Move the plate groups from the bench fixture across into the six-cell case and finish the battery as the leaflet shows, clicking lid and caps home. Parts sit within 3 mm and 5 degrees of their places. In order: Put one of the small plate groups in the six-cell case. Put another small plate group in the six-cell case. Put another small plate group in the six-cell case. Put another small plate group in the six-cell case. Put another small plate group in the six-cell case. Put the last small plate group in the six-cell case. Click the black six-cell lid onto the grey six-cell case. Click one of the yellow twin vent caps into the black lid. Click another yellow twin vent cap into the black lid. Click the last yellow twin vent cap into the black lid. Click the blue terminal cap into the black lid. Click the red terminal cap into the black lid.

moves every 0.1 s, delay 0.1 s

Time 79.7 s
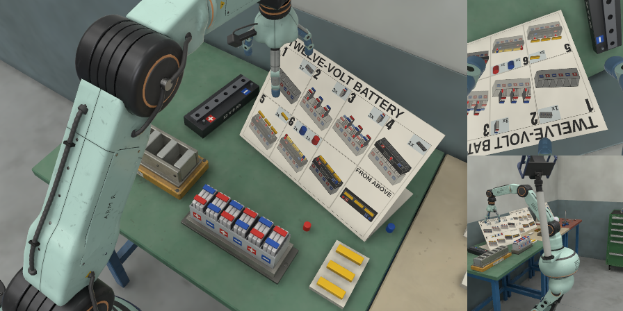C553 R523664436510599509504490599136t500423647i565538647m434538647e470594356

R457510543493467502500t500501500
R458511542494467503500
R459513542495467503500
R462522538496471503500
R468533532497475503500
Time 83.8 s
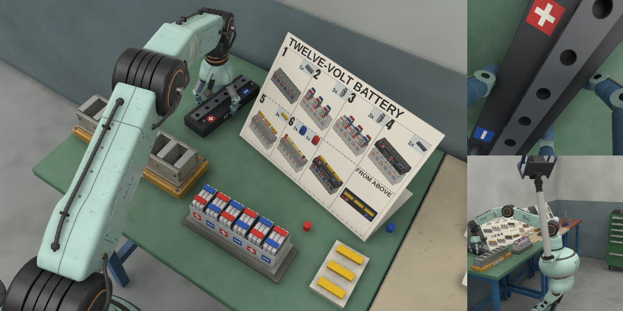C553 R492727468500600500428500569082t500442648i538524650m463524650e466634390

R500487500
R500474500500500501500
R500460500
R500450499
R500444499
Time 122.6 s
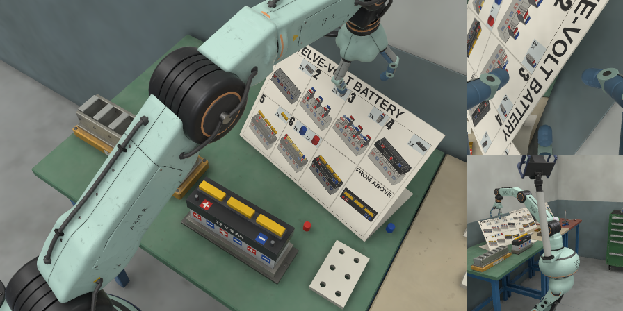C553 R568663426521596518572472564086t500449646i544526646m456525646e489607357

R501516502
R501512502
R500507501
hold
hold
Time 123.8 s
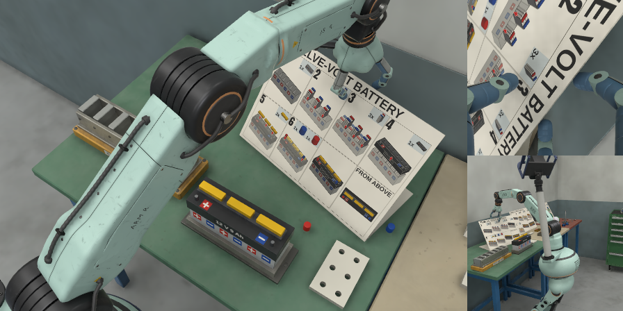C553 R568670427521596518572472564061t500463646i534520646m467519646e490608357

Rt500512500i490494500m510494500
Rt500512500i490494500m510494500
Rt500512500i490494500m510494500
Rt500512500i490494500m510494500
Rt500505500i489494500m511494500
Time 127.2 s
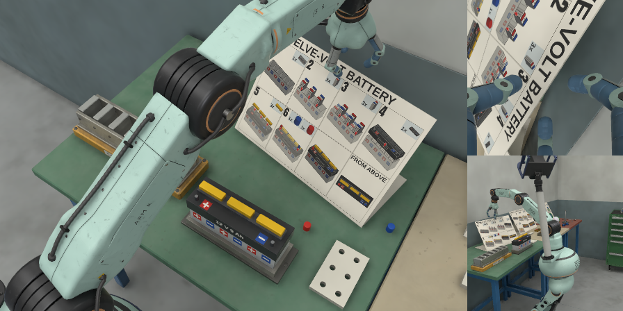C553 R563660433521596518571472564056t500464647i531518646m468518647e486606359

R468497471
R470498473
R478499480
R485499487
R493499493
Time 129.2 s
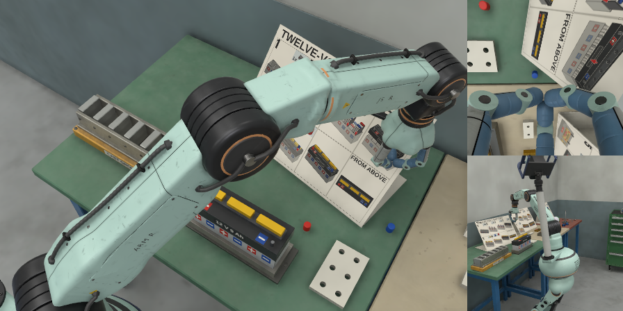C553 R585684377502600505591496542010t500485644i510506642m490506642e506613340

R519546480t500495502
R506552494i502501501
R500554500500501499500
R500550501
R500541501
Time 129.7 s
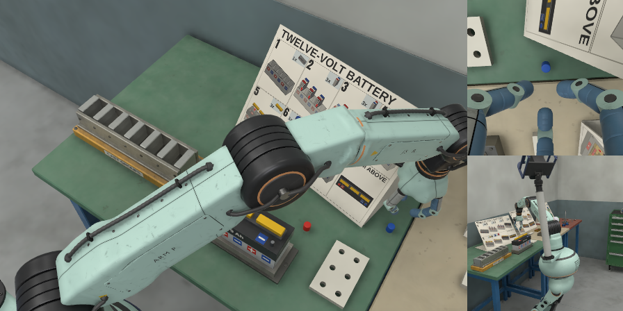C553 R592707370499600503593499538029t500477647i520511646m481511646e513623340

R500527501
R499513500
hold
hold
hold
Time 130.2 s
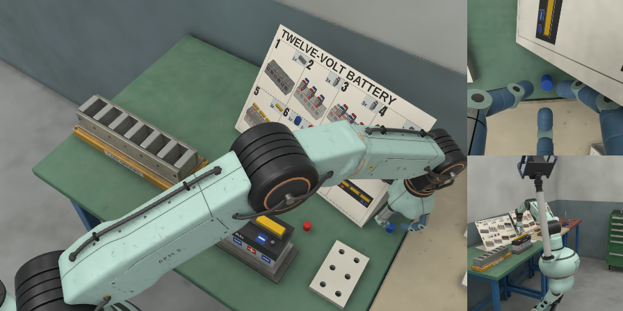C553 R591720370500600503593499537029t500477647i520511646m481511646e515627341

R502509502
R503518503
R502520502
R500516500
R500510500
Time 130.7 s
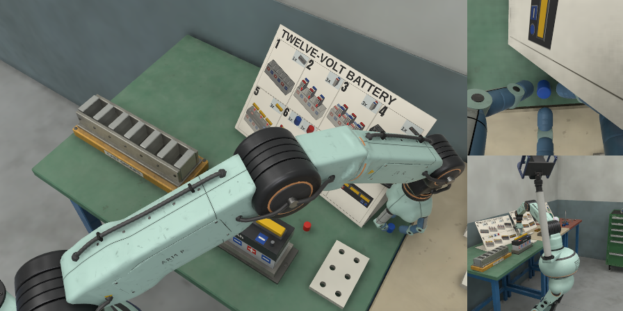C553 R592726371499600503593499537029t500477647i520511646m481511646e516631342

hold
R500500500
hold
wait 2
Rt500512500i490494500m510494500
hold
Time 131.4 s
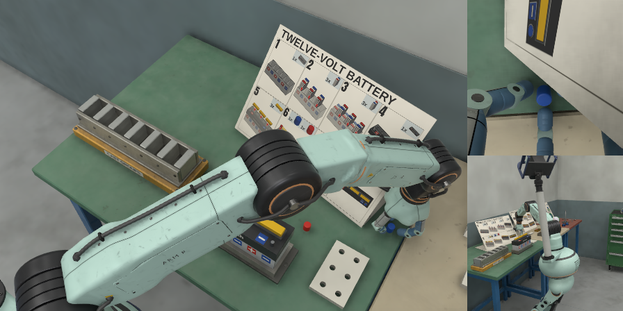C553 R592729371500600503593499537029t500478647i519511646m481511647e517632342

Rt500506500i495497500m505497500
Rt500505497i493496496m507496496
Rt500512493i485492490m515491490
Rt500517490i479488485m521488485
Ri480488487m520489487
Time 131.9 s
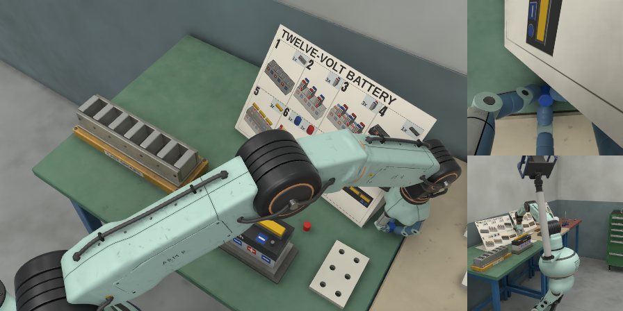C553 R592729371500600503593499537011t500487646i512507646m488507646e517632342

hold
Rt500515492
hold
hold
R500487500499500500500
R500473500498500501500
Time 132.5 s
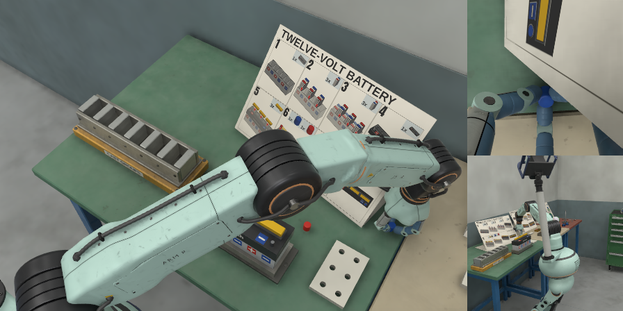C553 R592728371500600503593499537010t500488646i512507646m488506645e516632342

R500458500
R500448500499500500500
R498443499499499500500
R495443498
R484449495500496501500
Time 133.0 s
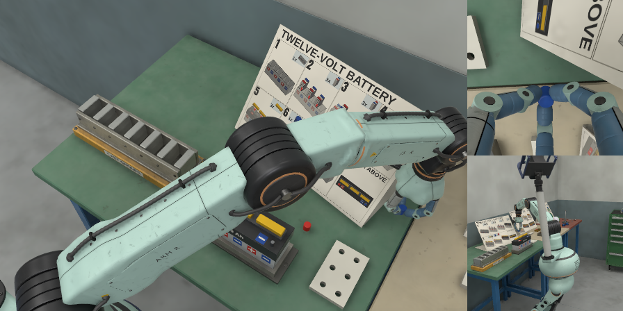C553 R592702371499600501592500538010t500488646i512507646m488506645e512621340

R470455490500491501500
R454471485500487500500
R443485482500484500500
R438495481499483501500
R439499481499483501500
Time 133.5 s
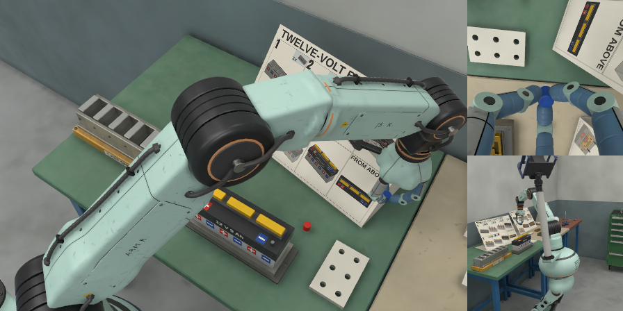C553 R570686363500600501582499557010t500488646i512507646m488506645e489594334

R440501480500483501500
R438501479500482501500
R437500480500482501500i480489487m520491488
R440501481499483501500
R446510483499485501500
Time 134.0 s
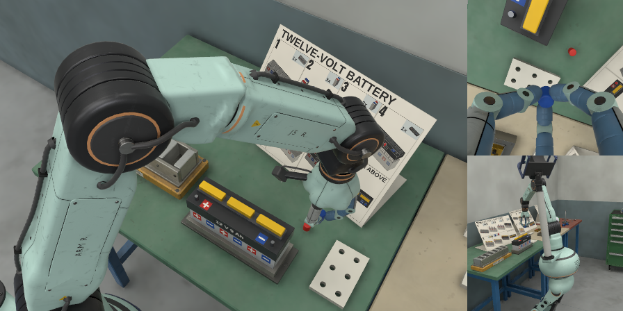C553 R539686354500600502562499578010t500488646i512507646m488506645e468581327

R456519486500488501500
R473523491500492501500
R490522496
R499514500
hold
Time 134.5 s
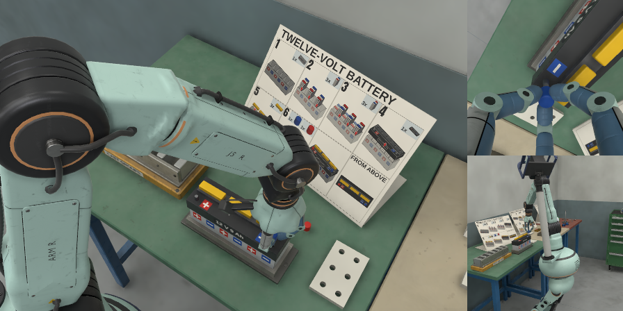C553 R520695348499600501547499588010t500488646i512507646m488506645e458577324

hold
hold
R500500500
R500503500
R499505500
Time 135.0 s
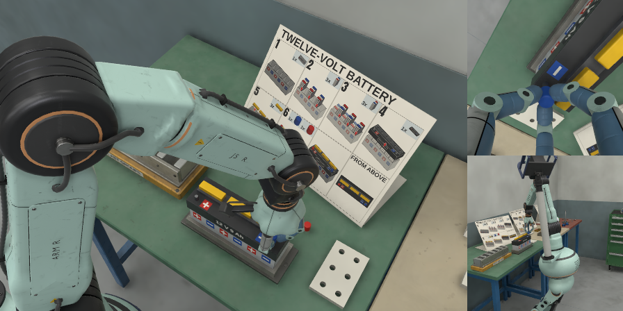C553 R520696348499600501547500588010t500488646i512507646m488506645e459577324

R500505500
R500505500
R500505500
R500505500
R500500500m520492488
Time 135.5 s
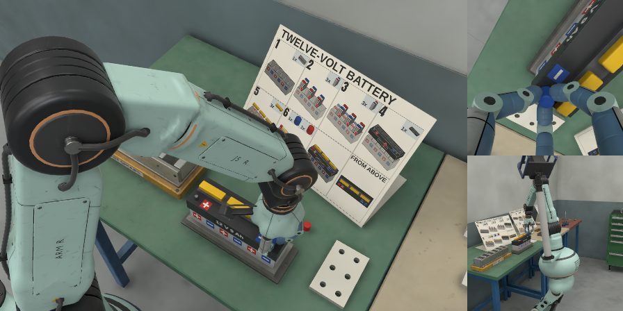C553 R520698348499600501547500588010t500488646i512507646m489506645e460578325

hold
hold
hold
hold
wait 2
R499501500
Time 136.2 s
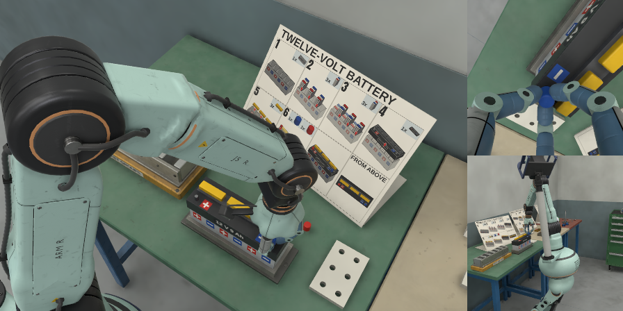C553 R520698348499600501547500588010t500488646i513506646m489506645e460577325

hold
R500502500
hold
Ri479489486m519492489
hold
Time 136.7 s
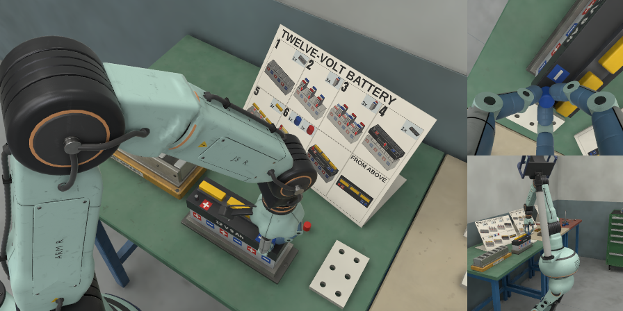C553 R520698348499600501547500588010t500488645i513506646m489506645e460577325

R500501500
R500500500
hold
R500500499
R499499500
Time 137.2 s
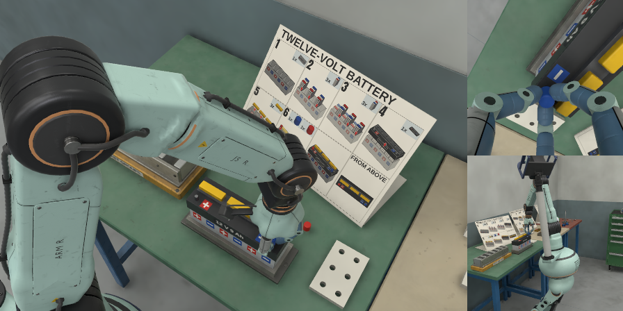C553 R520698348499600501547500588010t500488645i513506646m489507645e460577325

R499500501
R499501501
R500502500
R500502500t501514492i478490486
R500502500
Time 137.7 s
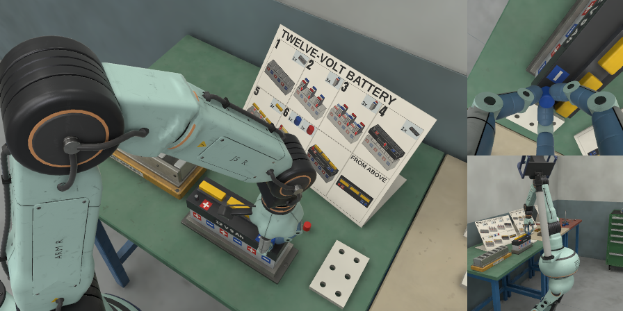C553 R520698348499600501547500588010t500488645i513507646m489507645e460577325

hold
R501501501
R502500501
hold
R502500500
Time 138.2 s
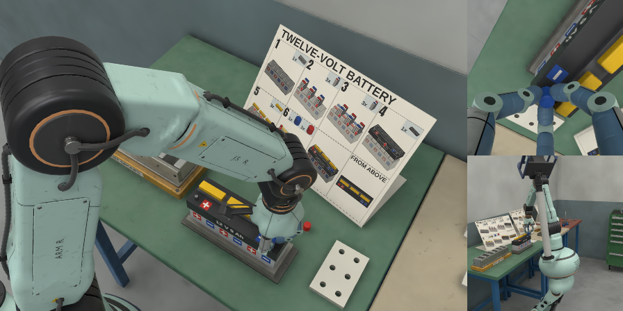C553 R520698348499600501547500588010t500488645i513507646m489507645e460577325

R502499499
R501500499
R500502500
hold
R500502500
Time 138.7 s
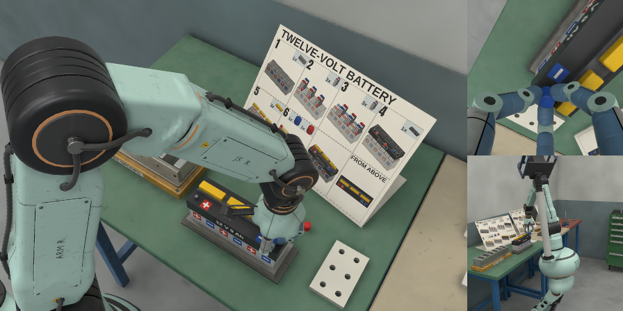C553 R520699348499600501547500588010t500488645i513507646m489507645e461578325

R500502500
R500502500
R500502500t501513493i478489486
R500503500
R500503500
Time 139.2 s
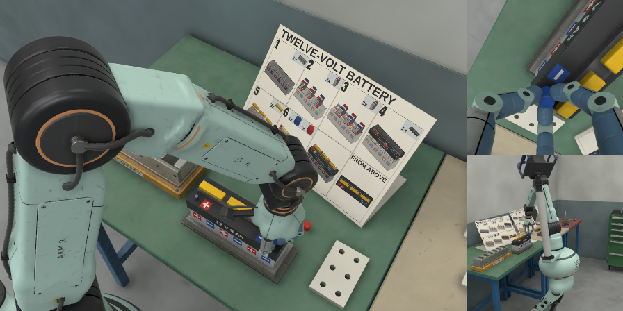C553 R520700348499600501547500588010t500488645i513507646m489507645e461578325

R500502500
R500502500t501513493
R499502500t501513493
R499502500t501513493
R500502500t501513493
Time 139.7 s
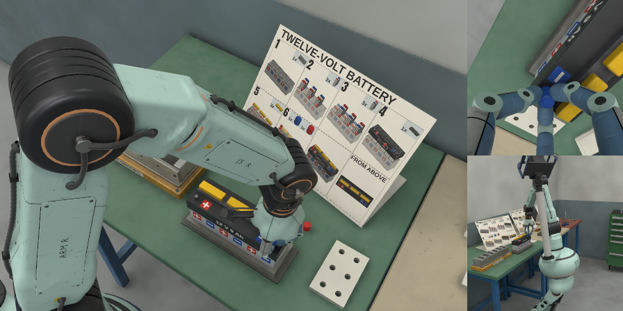C553 R520701348499600501547500588010t500488645i513507646m489507645e462578326

R500502500t501513493
R500502500t501513493i477489485m519492489
R500503500t501513493
R500503500t501513493
R500503500t501513493
Rt501513493
Rt501513493
R500502500t501513493
R500500500t501513493
Rt501513493
Rt501513493
Rt501513493
Rt501513493
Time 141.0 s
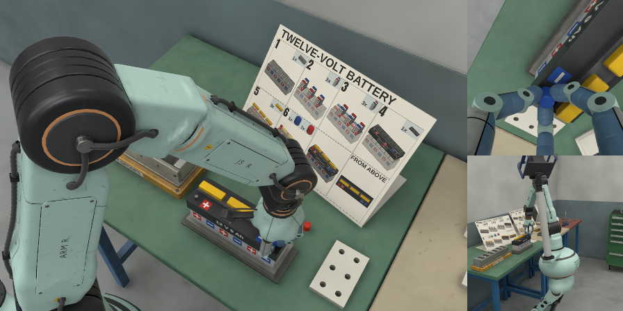C553 R520701348499600501547500588010t500488645i512507646m489507645e462578326

Rt501513493
R500503500t501513493
R500506500t501513493
R500507500t502513493
Rt502513493
Rt502513493
Rt502513493
Rt502513493
R500503500t502513493
R500500500t502513493
R500499500t502513493
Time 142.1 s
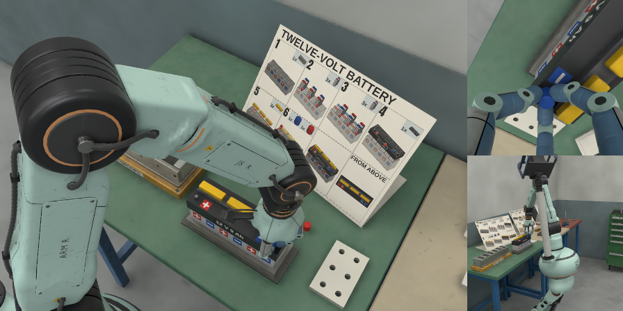C553 R520702348499600501547499588010t500488645i512507645m489507645e462578326

Rt502513493
Rt502513493
Rt502513493
Rt501511494i479490487m517493491
Rt501505498i490495495m508497497
Rt500499500i501500500m499500500
Rt500498500i502501500m498501500
Rt500496500i503502500m497502500
Rt500492500i506504500m494504500
Rt500492500i507504500m493504500
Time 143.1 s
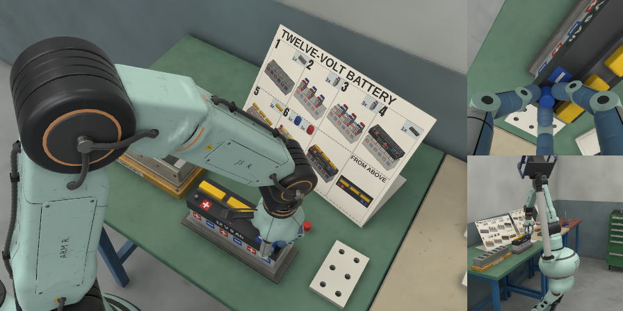C553 R520701348499600501547500588017t500484646i515508646m486508646e462578326

Rt500495501i507505501
R500500501m498501501
R500491501i504504501
R501479501500501499500t500499500
R507469508499509499500i500501501
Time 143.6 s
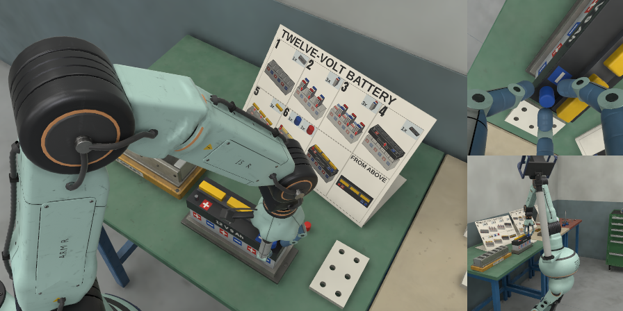C553 R521699348499600501547500588031t500478647i523513646m480511647e459577324

R516464517499520499500i497498500
R527473528499531500500
R535489535500540500500
R538507538500543500500
R537521538501543500500
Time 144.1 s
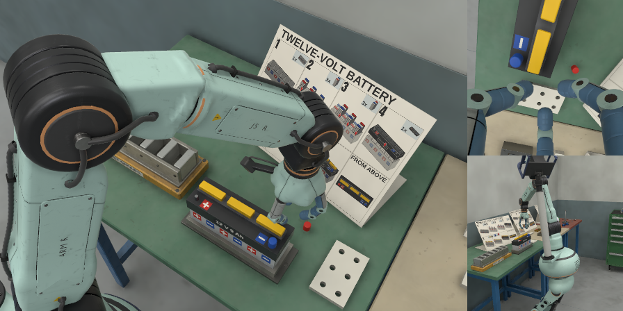C553 R534686361500600499585500553030t500477647i520512647m481511647e468581330

R527536528501532500500
R516548517501519499500
R507553508501509499500
R502553502
R500545499
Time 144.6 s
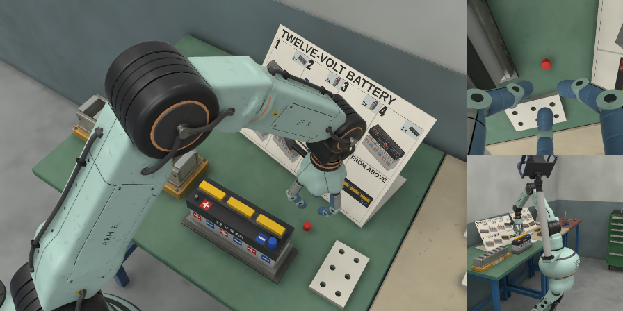C553 R544709372500600499599501513030t500477647i520512647m481511647e485593341

R500532499
R499517500
R499506500
hold
hold
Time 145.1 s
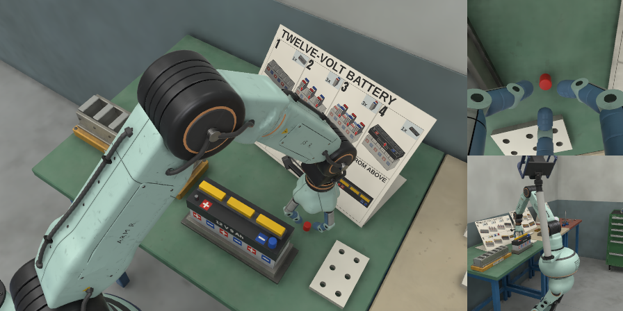C553 R544720372500600500599500514030t500477647i520512647m481511647e488597343

R501509500
R501518500
R500520500
R500516500
R500510500
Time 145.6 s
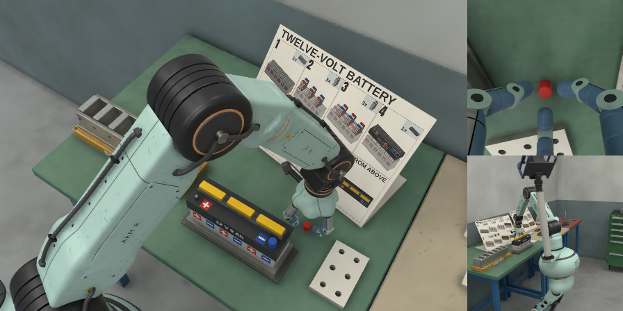C553 R544726372500600500599500514030t500477647i520512647m481511647e491600344

hold
hold
hold
Rt500512500i490494500m511494500
hold
Rt500506500i494497500m503498499
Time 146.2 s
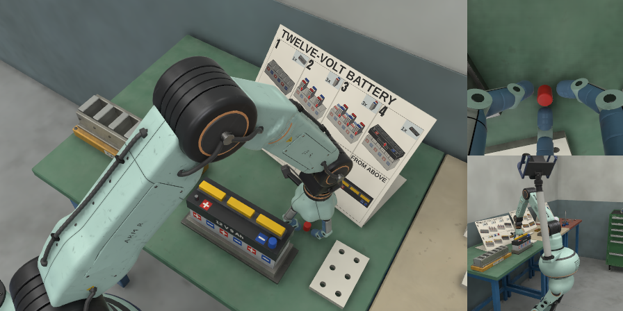C553 R544729372500600500599500514025t500480647i518511647m482510647e492601345

Rt500504497i493496496m507496495
Rt500510494i485492491m515491490
Rt500514492i482489488m519489488
Ri483490489m518490489
Ri483491490
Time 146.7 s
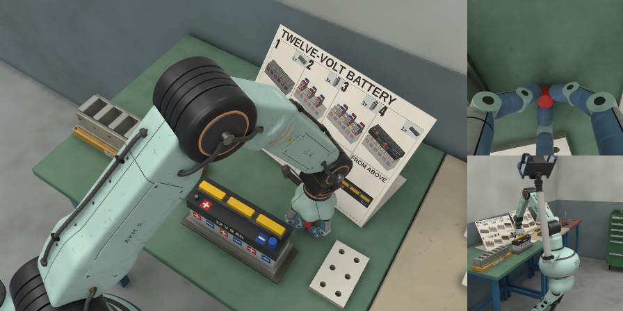C553 R544729371500600500599500514011t500487646i512506646m488506646e492601345

Rt500513493m518490489
Ri482491489
hold
R500494500t500514492m520489488
R500483500t500515492i481491488
R500470500i481490488m520488487
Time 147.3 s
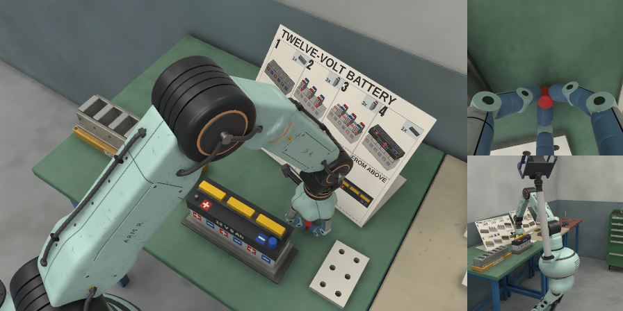C553 R544725372500600500599500514010t500487645i512506646m488507646e491599344

R500459500
R500451500
R499448499
R495449500500498501500
R487451501500496501500
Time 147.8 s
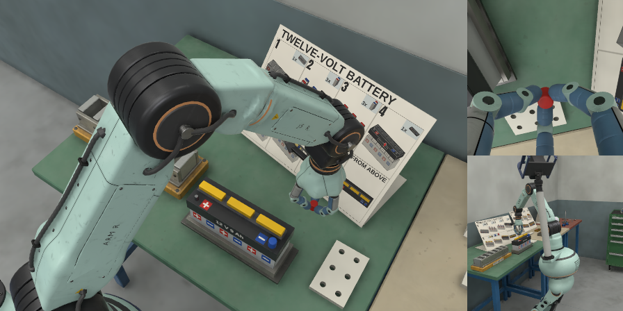C553 R544702371500600500599499514010t500487645i512506646m488507646e482591339

R474459502500492500500
R458470502499487500500
R447483503499483501500
R444494503500482501500i480491487
R441499503500481501500
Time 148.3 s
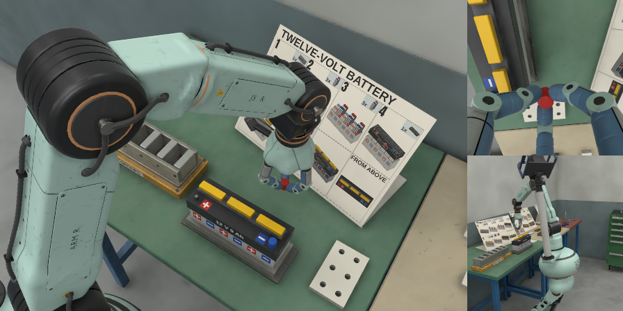C553 R520686373501600500592499539010t500487645i512506646m488506646e459578329

R441500503500481501500
R440501503500480501500
R440501504500480501500
R446507503500483501500
R457519503500486501500
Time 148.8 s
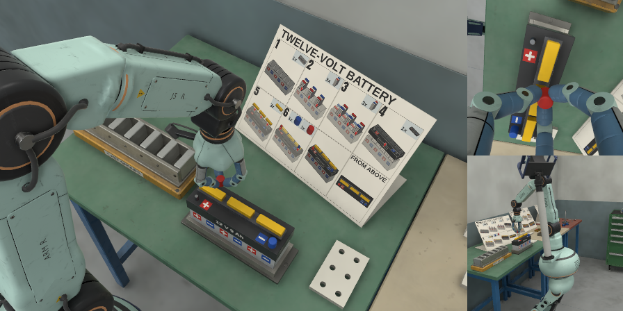C553 R489686375501600500573499568010t500487645i511506645m488506646e444574319

R471525502500491501500
R486524501500496501500
R496516501
R499508500500499501500
R500502500
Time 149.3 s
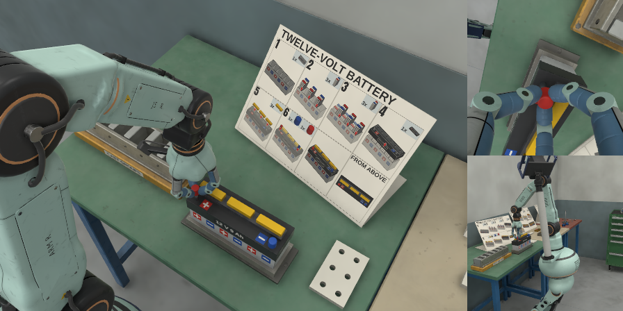C553 R481696375500600500567500574010t500487645i511506645m488506646e446574322

hold
hold
R500501499
R501503498
R501505498
R500506499
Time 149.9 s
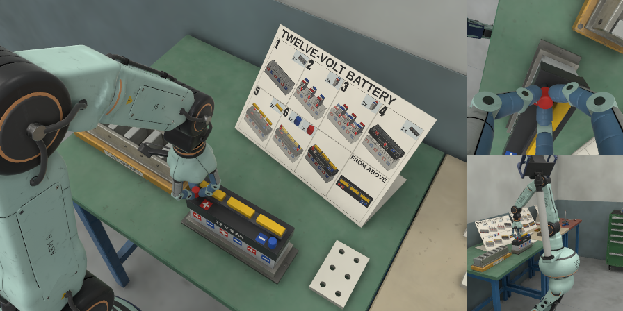C553 R482697375500600500567500575010t500487645i511506645m488506646e447575322

R500505499t499515492i481491489m521489487
R500505500
R500506500
R500506500
R500504500
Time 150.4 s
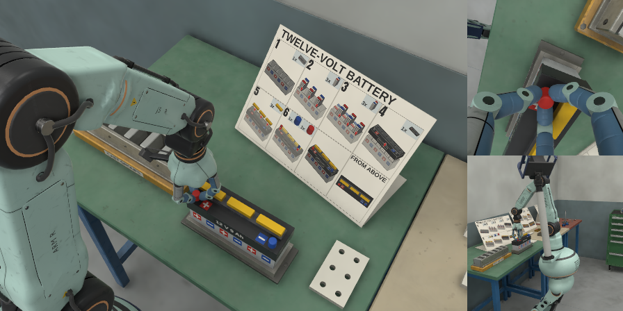C553 R482701374500600500567500575010t500488645i512506646m488507646e448575324

R500502500
hold
hold
R500502500
R500505500
R500506500
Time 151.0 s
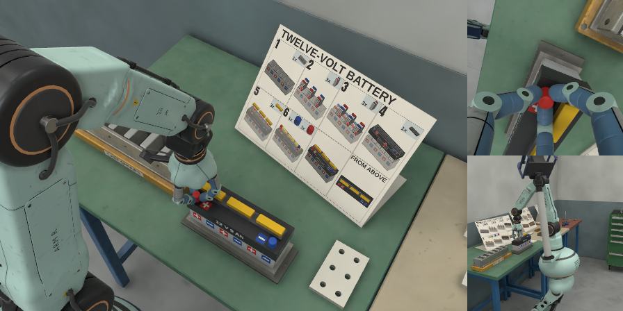C553 R482701374500600500567500575010t500488645i512506645m488507646e449575325

R500508500
hold
Ri481489487
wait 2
R501502500
R500498500
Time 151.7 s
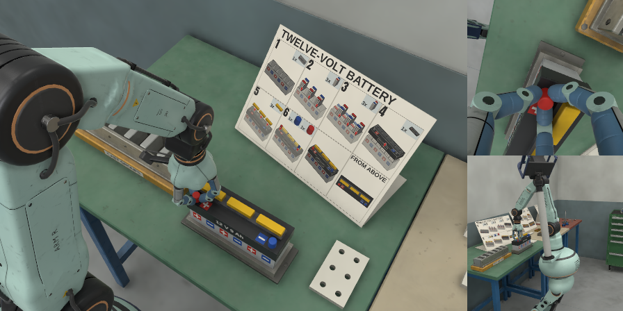C553 R482702374500600500567500574010t500488645i511506645m488506646e449575325

hold
R500499500
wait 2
Rt500508497i490495495m511494494
Rt500501500i499500500m501500500
Rt500498500i502501500m498501500
Rt500496499i503502499m497502499
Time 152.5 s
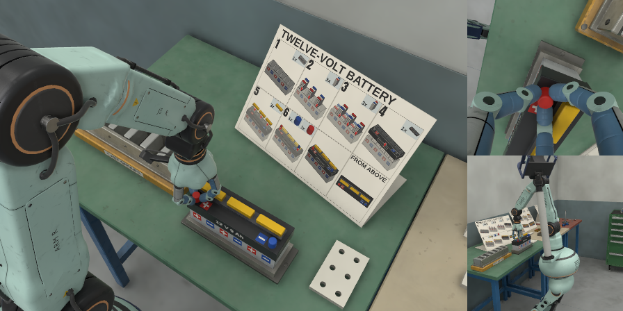C553 R482701374500600500567500575013t500486646i513507646m487507647e448575325

Rt500493500i506503500m494504500
Rt500492500i507504500m493505500
Rt500495501i505503501m493505501
Ri502502501m494505501
R501495500502500499500
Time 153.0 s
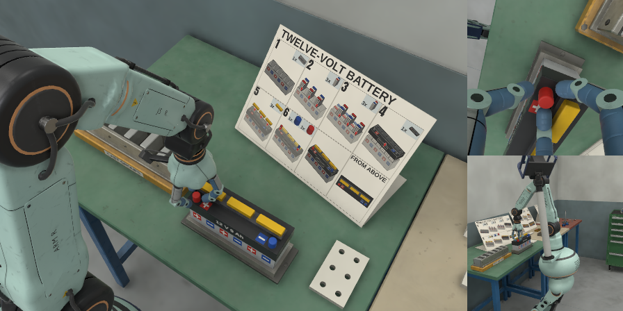C553 R481701374500600500567500575028t500478646i520511646m481510646e448575325

R500484500504500496500m497504501
R499478499508500491500
R498478498513500486500m502500500
R498484498512500488500m502498500
R499492499507500494500m502498500
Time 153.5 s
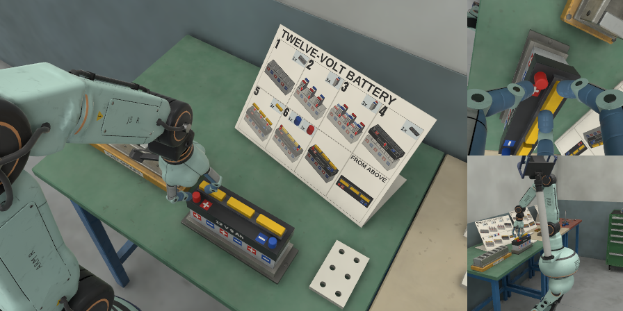C553 R481692374517597516565476573031t500477647i520511647m479513647e438573308

hold
Rm501499500
hold
R500493500t500488500i510506500m490506500
R501482501t500476500i521512500m480512500
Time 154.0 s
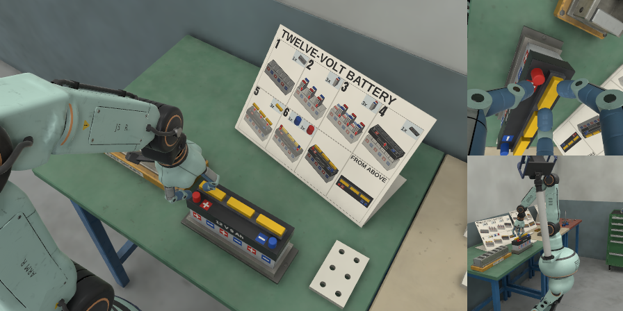C553 R482690374518597518564474572034t500475647i522512647m478513647e437573306

R511475507t500474500i522513500m478513500
R528474518500501500500
R542478528500502500500t500493500
R549480533500502500500i503502500
R551481533500502500500
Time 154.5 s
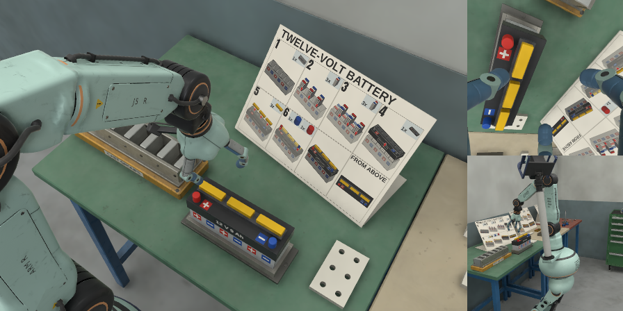C553 R498677385518597518566475571085t500449647i543525647m457525647e441573314

R550481532
R550481532501502500500
R550480533
R550480534501502499500
R550481533501502499500
